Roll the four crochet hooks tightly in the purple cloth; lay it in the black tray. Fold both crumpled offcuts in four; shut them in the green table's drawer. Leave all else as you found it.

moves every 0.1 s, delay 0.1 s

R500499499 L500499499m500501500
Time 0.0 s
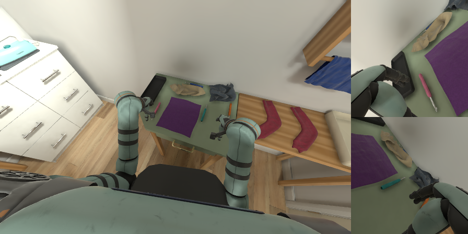C559 R551622313500600500512500599081t513490603i518589604m503590605e550619230 L466619336500600500488500401081t513510603i518411604m503410605e453618256

R500500503500497500500t500506501i500494501m500494500e509501503 L500501501500505500500t500494501i500506501m500506500e490501503
R499503509500491500500t500511501i500489501m500488500e523502509 L500503505500512500500t500489501i500511501m500512500e475501509
R498505513500487500500t500511501i500488501m500488500e533502512 L501505508500516500500t500488501i500512501m500512500e465500512
R498505514500487500500t500512500i500489500m500488500e536500513 L501506509500517500500t500488500i500511500m500512500e461497513
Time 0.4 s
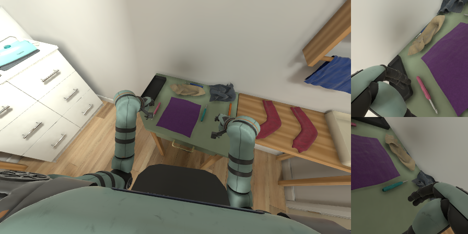C559 R551624316500600500503500600071t513497605i518580606m503581605e555620232 L466621338500600500477500403071t513503605i518420606m504419605e448619257

R498504513500487501500t500511500i500489500m500488500e537498514 L500506508500518499500t500489500i500511500m500512500e461495514
R498505513501487501500t500512500i500490500m500488500e537496514 L501506507500518499500t500488500i500511500m500512500e463493514
R498505513501487500500t500511500i500490500m500489500e537494515 L501506507501518499500t500489500i500511500m500511500e470492513
R498505513500486500500t500508499i500496499m500498499e531492515 L500505508501517499500t500491499i500504499m500502499
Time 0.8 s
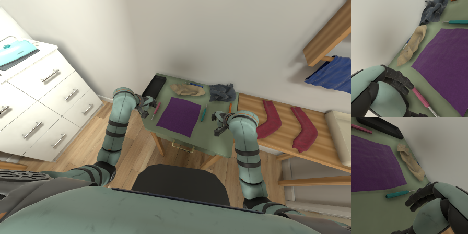C559 R550627322500600500483500599044t513511605i518567606m503567605e571619238 L466624342500600500452500412043t513489605i518433606m504433605e432616263

R499505513500486501500t500499500i500498500m500498500 L500506508500517500500t500501500i500502500m500502500
R498505513500487501500t500502500i500498500m500498500 L501506508500518500500t500498500i500502500m500502500
R498505513501487500500t501509499i500492499m500495500 L501506507500518500500t500492499i500508499m500504500
R498504513501487500500t500502500i500498500m500498500 L501506507500517500500t500498500i500502500m500502500
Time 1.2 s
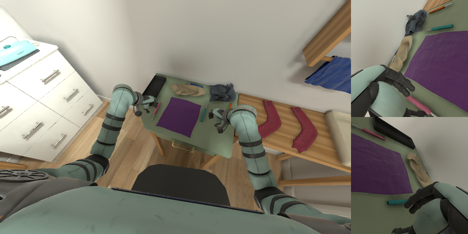C559 R549630328500600500463501593036t513515605i518563605m503563605e580616244 L467628346500600500430500429035t513485605i518438605m504437605e424613268

R498504513500487500500t500506499i500495499m500497499 L500506508500517500500t500493499i500504499m500503499
R498505514500487501500t499497500i500502500m500501500 L501505508500517499500t500503500i500497500m500499500
R498505514500487501500i500502500m500501500 L501505508500517499500m500499500
R498505513500487500500 L501506508500518500500i500497501
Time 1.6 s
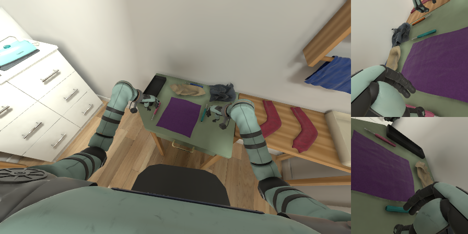C559 R548633335500600500445500584028t513519604i518559605m504561605e585613251 L467631349500600500414500449028t513480604i518440605m504439605e422610274

R498505513501487500500 L501506508501518500500e504493516
R498504513501487500500 L500506507501517500500e506493516
R498504513500486500500 L500506507500517500500
R498505513500486500500 L501505508500517500500
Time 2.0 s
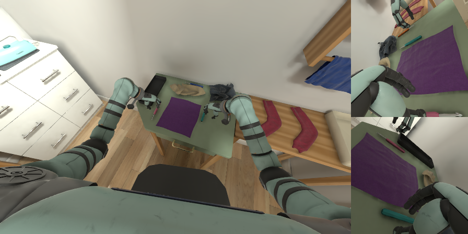C559 R547635341500600500429500571032t512517604i518561605m503562605e586610258 L467634353500600500403500474032t513483604i518438606m504438605e423606281

R498505513500487500500 L501505508500517500500
R498505513500487501500 L501506508500517500500
R498505513500487501500 L501506507501517500500
R498504513501487500500 L501505507501518500500
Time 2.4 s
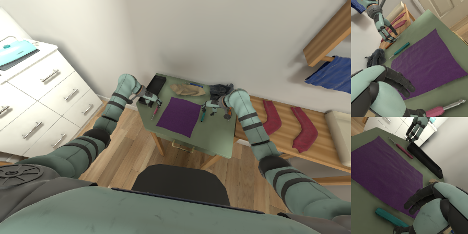C559 R546638347500600499416500555032t512517604i518561605m503562605e586605266 L467638357501600500400501501032t513483604i518438606m504438605e425601289

R498504513501487500500 L501505508500518501500
R498505513500487500500 L501506508500517501500
R499503509500491500500 L500503505500512500500
L500500501
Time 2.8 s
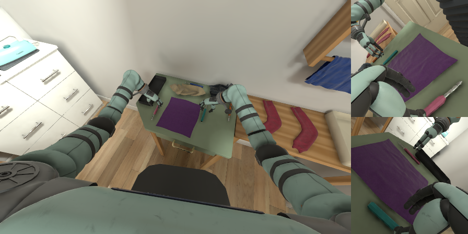C559 R545641353500600499407500537032t512517604i518561605m503562605e583600275 L468641361500600500404500526032t513483604i518438606m504438605e430595298

L500498499501501500500
R500498498
hold
R500504500 L500504499
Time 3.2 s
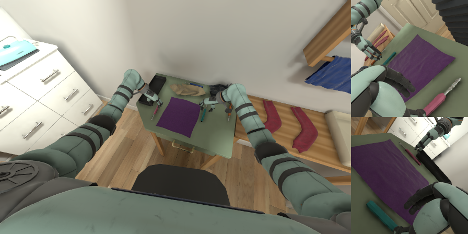C559 R545641354500600500407500536032t512517604i518561605m503562605e583599277 L468641361501600500404500529032t513483604i518438606m504438605e431593300

R500512501 L500512500500501500500
R499517501 L500516501
R500518501 L500517501500501501500
R500514500 L500514500
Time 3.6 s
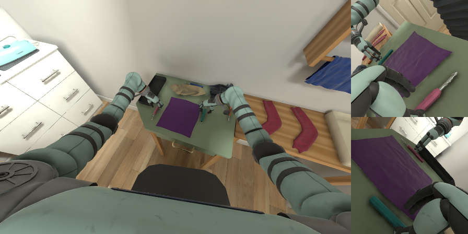C559 R545647354499600500407500536032t512517604i518561605m503562605e581600277 L468647361501600500405501530032t513483604i518438606m504438605e433593300

R499508500 L500508499
R500505499 L500505499
R500505499 L500505499
R500503499 L500503498
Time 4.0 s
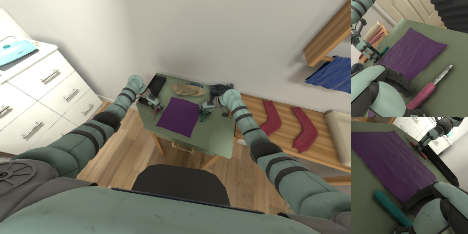C559 R545652355499600500407500536032t512517604i518561605m503562605e579600277 L468652362500600500405500530032t513483604i518438606m504438605e436591302

L500500498
hold
hold
Rt500503500i500498500m500497500 Lt500497501i500504500m500503501
Rt500504500i500496500m500496500 Lt500496501i500506500m500504501
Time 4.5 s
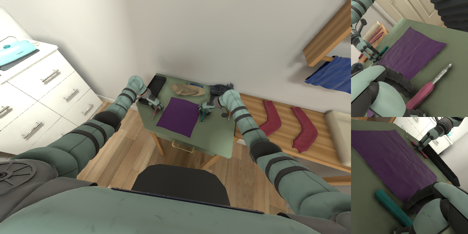C559 R545652355500600500407500536032t512517604i518561605m503562605e579600278 L468652362500600500405500530032t513483604i518439605m504438605e436591303

Rm500496500 Lt500495500m500505500
R500500499t500504500i500496500m500496500 Lt500494500i500506500m500506500
Ri500496500m500496500 Lt500494500i500506500m500506500
Rt500504500i500496500m500496500 Lt500495500i500506500m500505500
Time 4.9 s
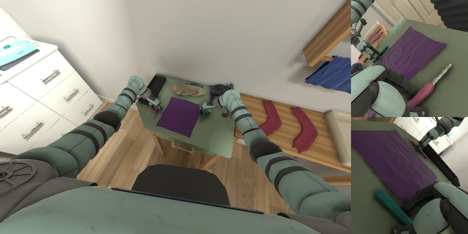C559 R545652355500600500407500536025t512519604i518557605m504557605e579600278 L468652362500600500405500530022t513478605i518444606m504444606e436591303

Ri500496500m500496500 L499500499t500495500i500508500m500506500
Rt500505500i500496500m500496500 Lt500495499i500508499m500506499
Ri500496500m500496500 Lt500494500i500509499m500506500
Rt500506500i500496500m500496500 Lt500499500i500509499m500501500
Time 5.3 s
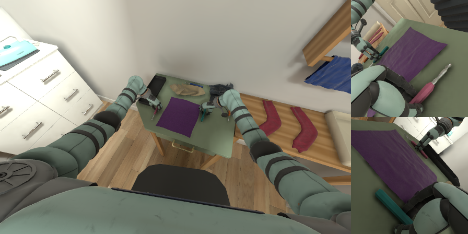C559 R545652355500600500407500536019t512520605i518552605m504552605e578600278 L468652362500600500405500530011t513473605i518450606m504451606e436591303

Rt500506500i500496500m500495500 Lt500496499i500505498m500501499
Rt500506500i500496500m500495500 Lt500492497i500506497m500502498
Rt500507499i500496500m500495500
Rt500508499i500495500m500495500 Lt501490497i499507498m500504499
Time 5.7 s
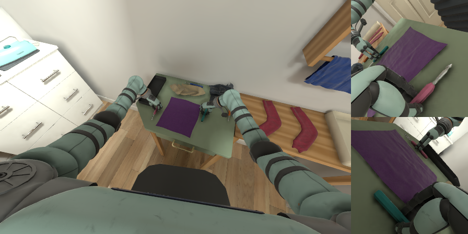C559 R545652355500600500407500536011t512523605i518548605m504547605e578600278 L468652362500600500405500530009t513473605i518452606m504451605e436591303

Rt500504499i500497500m500499500 Lt501491498
Rt501508498i500498499m500499499 Li499508498
Rt501510497i500497498m500498498
hold
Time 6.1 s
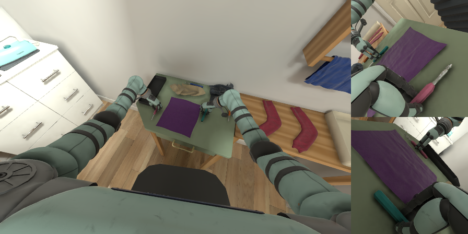C559 R545652355500600500407500536010t512524605i518546606m503546606e579600278 L468652362500600500405500530009t513473605i518452606m503452606e436591303

Rt501511497i499495498m500496498
Rt501510498m500496499
hold
R499499499 L499499499
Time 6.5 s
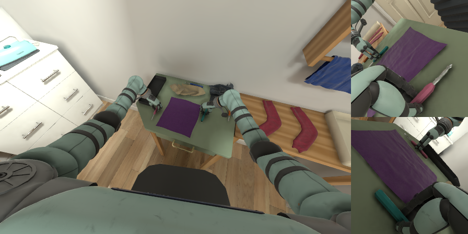C559 R545652355500600500407500536009t512525605i517547605m503546605e578600278 L468652362500600500405500530009t513473605i518452606m503452606e436591303

R500496499 L499496499
R500492499 L499492499
R500489499 L500489499
R499487498500502500500 L500486498500499500500
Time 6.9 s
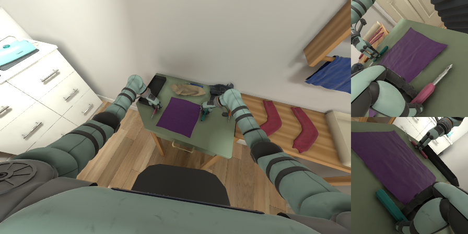C559 R545650354500600500407500536009t513525605i517547605m503546606e579600277 L468650362500600500405500530009t513473605i518452606m503452606e435592302

R497480496500508500500 L498477496500493500500
R494477494500514500500e502509488 L496472494500487499500
R488486494500516500500 L495481494500484499500
R484496495500517500500 L495492496500483500500
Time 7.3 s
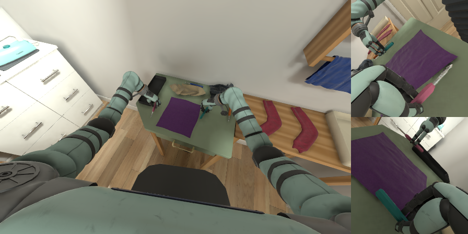C559 R543643353500600500413500550009t513525605i517547605m503546606e581602274 L466642361500600500402500518009t513473605i518452606m503452606e430595298

R483500496500517500500 L495497497500483500500
R484501496500517500500 L495498497500483500500e495512485
R483501495500517500500e493507492 L495498497500483499500
R483500495501516500500e497504494 L495497497500483500500
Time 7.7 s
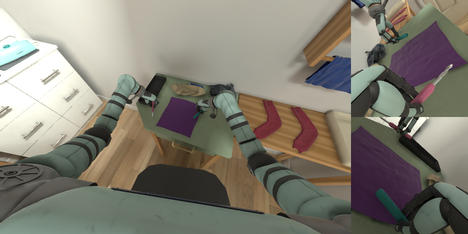C559 R536643352500600499429501570009t513525605i517547605m503546606e577606269 L464641360500600500400500491009t513473605i518452606m503452606e426600291

R483500495501516500500e497503496 L495497497500483500500
R483501495500516500500t499509498m501496498e496502498 L495498497500484500500
R483501495500517500500e494502499 L495498497500484500500
R484500496500517500500e492502500 L495497497500483500500
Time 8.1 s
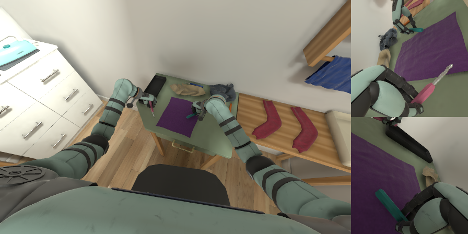C559 R528644350500600500449500586009t512525605i517547605m503546606e576608267 L462640359500600500406500467009t513473605i518452606m503452606e424604284

R484500496500517500500e490502501 L495498497500483500500
R484501495500517500500e489501501 L495498497500484500500
R483501495500516500500e487500502 L496497497501484500500
R483500495500516500500e486500503 L496497497501483500500
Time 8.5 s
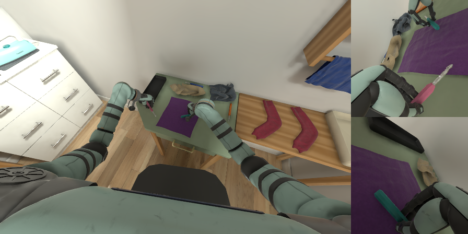C559 R521645348500600500472500596009t512525605i517546605m504546606e572609267 L460640358500600500417500444009t513473605i518452606m503452606e423608278

R484500495501517500500e485499504 L495498497500483500500
R484500496501517500500e484498504 L495497497500484500500
R483500495500517500500e482498505 L496497497500484500500
R484501495500517500500e480498505 L496498497500483500500
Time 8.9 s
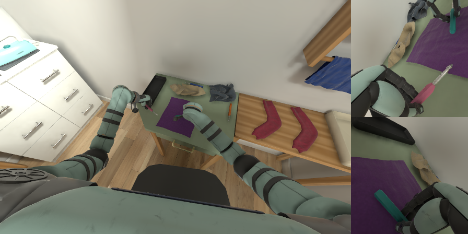C559 R513646347500600500498500600009t512525605i517546605m504546606e565609268 L458639357501600500434501425009t513473605i518452606m503452606e424611273

R484500496500517500500e477498503 L495498497500483501500
R483500495500516500500e475496503 L495497497500483501500
R484501495500516500500e477494505 L495497497500484500500
R486500496500515500500e480493506 L497497497500485500500
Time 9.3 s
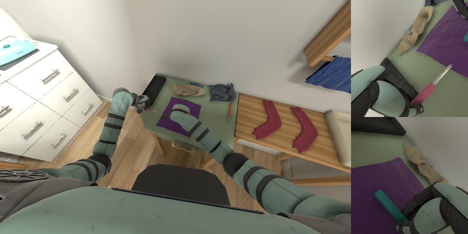C559 R506647345500600500523500597009t512525605i517546605m504546606e555608269 L455639356500600500456500410009t513473605i518452606m503452606e427614268

R492499497500509500500e488495504 L498498498500491501500
Rt501510498
R500498499
hold
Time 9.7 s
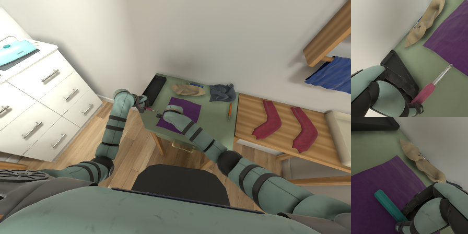C559 R503647344501600500534500594009t512525605i517546605m504546606e550606271 L454639356500600500466500406009t513473605i518452606m503452606e429615266

hold
hold
R501498499 L501497499
R502497498 L502496498
hold
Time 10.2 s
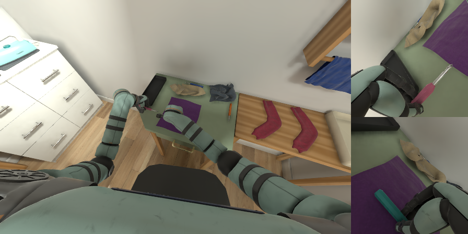C559 R503647344501600500533500594009t512525605i517547605m504546606e550606271 L454638356500600500466500406009t513473605i518452606m503452606e429615267

hold
hold
R500502500500499501500
R501505501500497501500e508497507
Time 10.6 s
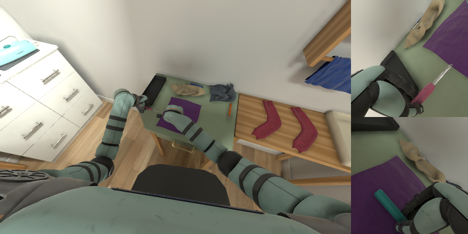C559 R503647344500600500533500594009t512525605i517547605m504546606e550606270 L455638356500600500466500406009t513473605i518452606m503452606e429615266

R502506502501496500500e511496509
R502506502501496500500e510496509
R501506500e507496507
R501504499e504497505
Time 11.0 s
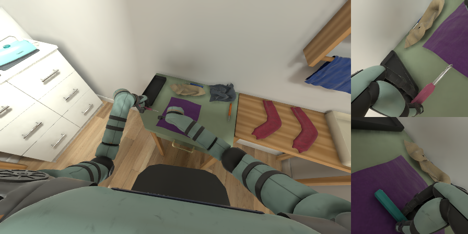C559 R503651345500600500528500596009t512525605i517547605m504546606e554605273 L455638356500600500466500406009t513473605i518452606m503452606e429615266

R501501499e502498503
hold
hold
Rt500507498i500497499
Rt500502500i500499500m500499500
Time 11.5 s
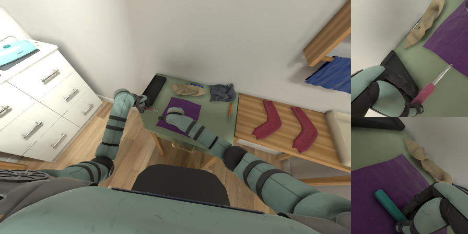C559 R503652345500600500528500596009t512525605i517547605m504546606e555604274 L455638356500600500466500406009t513473605i518452606m503452606e429615266

Rt500499500i500501500m500501500
Rt500499500i500501500m500502500
Rt500498500i500502500m500502500
Rt500498500i500503500m500503500
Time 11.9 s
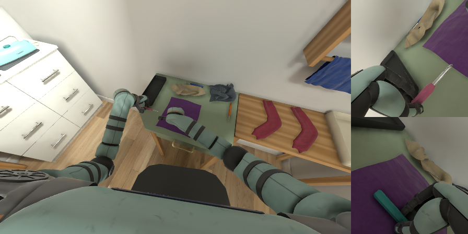C559 R503652345500600500528500596012t512523606i517548605m504548606e555604274 L455638356500600500466500406009t513473605i518452606m503452606e429615266

Rt500496500i500506500m500507500
Rt500492499i500511500m500512499
Rt501495499i500510500
Rt501498499
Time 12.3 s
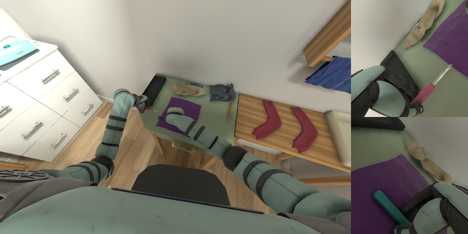C559 R503652345500600500528500596026t512518605i517556605m504556605e555604274 L455638356500600500466500406009t513473605i518452606m503452606e429615266

hold
Rt500501500
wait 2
R500491499
R500484499
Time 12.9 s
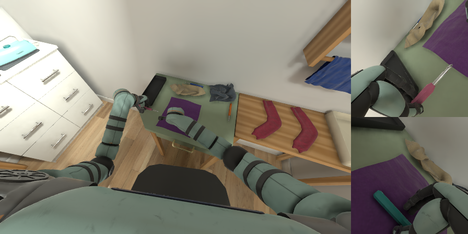C559 R503652345500600500528500596031t513517605i517561605m504560605e555604274 L455638356500600500466500406009t513473605i518452606m503452606e429615266

R501482499
R503483499500499500500
R513489501500493500500
R525495503500488500500
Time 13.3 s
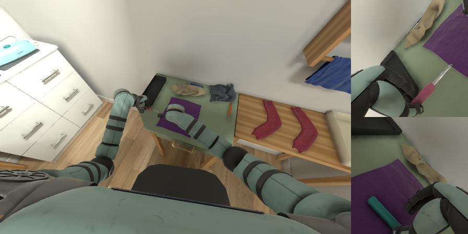C559 R504645345500600500528500596030t513518605i517561605m504560605e555605274 L455638356500600500466500406009t513473605i518452606m503452606e429615266

R530498504500485500500e540497504
R531499505500484500500e541493505
R530499505500485500500e539491503
R530499504500485500500
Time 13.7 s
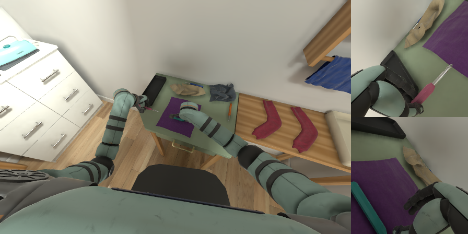C559 R515644347500600500507500600030t513518605i517561605m504560605e571604275 L454638356500600500466500406009t513473605i518452606m503452606e429615266

R530499504500485500500
R530498504500485500500 L502499498t502490497i499506498m500502499
R530498504500485500500 L510500495
R530499504499485501500 L519502492
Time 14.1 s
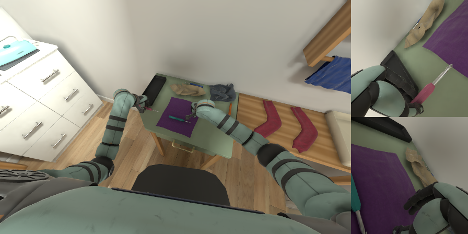C559 R528644350500600500484500599030t513518605i517561605m504560605e586599275 L455638356500600500466500406009t513473605i518452606m503452606e429615266

R530499504500484501500 L524503490e505502496
R530499504500484500500 L525503489e499501498
R530499504500485500500 L523502489e501501498
R529499505500485500500 L523503490e502501499
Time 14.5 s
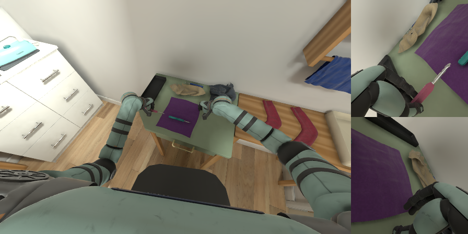C559 R541645352500600500461500592030t513518605i517561605m504560605e599592275 L464640352499600500466500406009t513473605i517452606m503452606e431616264

R529499505500484500500 L523503490e500500500
R530499504500484500500 L523503489e503500500
R530498504500485500500 L524503489500501499500e503500501
R529498504500485500500 L524503490e501500503
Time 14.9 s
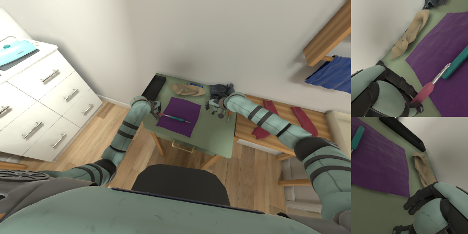C559 R554645354500600500440500580030t513518605i517561605m504560605e606584276 L474642348499600500466500406009t513473605i517452606m503452606e432616264

R529498504500484500500 L523503490e504500502
R529499504500484499500 L522503490t500490497m500503499e505500503
R529498504500484499500 L523503490e502498505
R528498504500485500500 L523503490e501498508
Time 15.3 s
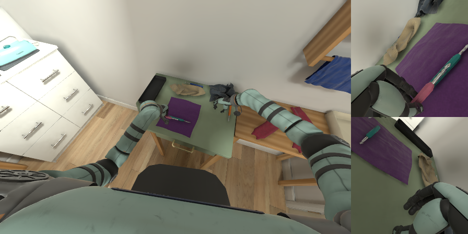C559 R567645357500600500423500564030t513518605i517561605m504560605e608581277 L485644344500600500465500406009t513473605i517452606m503452606e433616264

R528498505500485500500 L522503489e502497508
R528499504500484499500 L522503489e506499505
R528498504500484499500 L523503490e508499506
R527499504500486499500 L521503490e506498508
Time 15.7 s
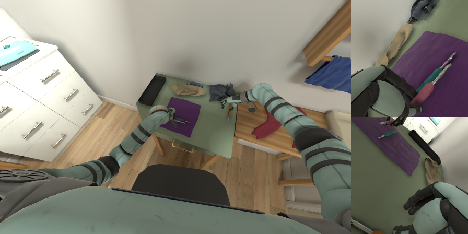C559 R580645359500600500410500544030t513518605i517561605m504560605e603580282 L495646340500600500465500406009t513473605i517452606m503451606e435616267

R515498502500491500500 L512501494500501500500e503498506
R503498499 Le501499503
hold
hold
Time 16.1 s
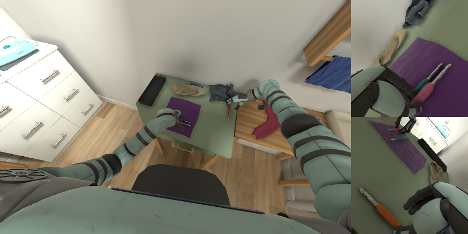C559 R587645361499600500405499531030t513518605i517561605m504560605e594576290 L501647337500600500464500407009t513473605i517452606m503451606e436615268

hold
hold
R498497498 L499499500
L498499500
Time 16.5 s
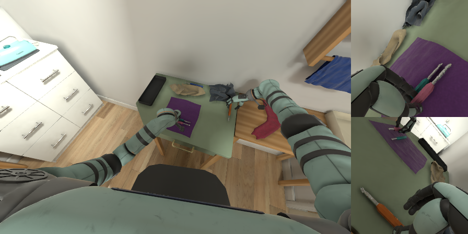C559 R587645361499600500405499532030t513518605i517561605m504560605e594576291 L501647337500600500464500407009t513473605i517452606m503451606e436615269

hold
hold
hold
L499502499
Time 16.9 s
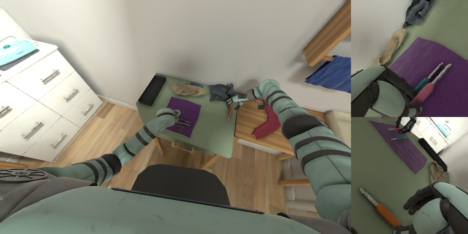C559 R587645361500600500405500532030t513518605i517561605m504560605e595576290 L501647337500600500464500407009t513473605i517452606m503451606e436615268

L498505499
L497506500500499500500
L497506500
L499505499
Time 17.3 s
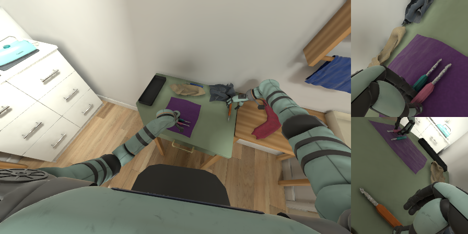C559 R587645361499600500405500532030t513518605i517561605m504560605e595576290 L500650338500600500465500406009t513473605i517452606m503451606e436615268

L499504499
hold
hold
hold
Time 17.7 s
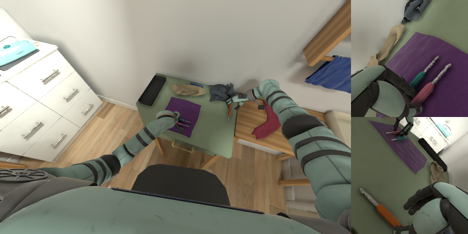C559 R587645361499600500405500532030t513518605i517561605m504560605e595576290 L500652338500600500465500406009t513473605i517452606m503452606e435615268

L500499499t500495499i500504499m500502499
Lt500499500i500501500m500501500
Lt500501500i500499500m500499500
Lt500501500i500498500m500498500
